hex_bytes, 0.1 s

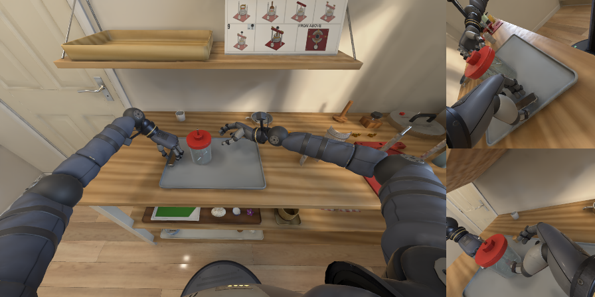R 1 430 474, -88 45 -13, -14 0 99, 50, tips 15 14 124, 24 80 125, 6 79 125, -10 40 66, -21 39 60. L -232 519 438, -1 100 0, -99 0 14, 32, tips 15 -23 125, 24 -70 126, 6 -70 125, -10 -40 66, -21 -39 60. Camera 554, 0 73 69, 100 0 0

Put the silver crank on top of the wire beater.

8008008008008008007A38008008008008008008008008008008008008008008008047FF81B800800800AA9800800800800800800800800800800800800800800800
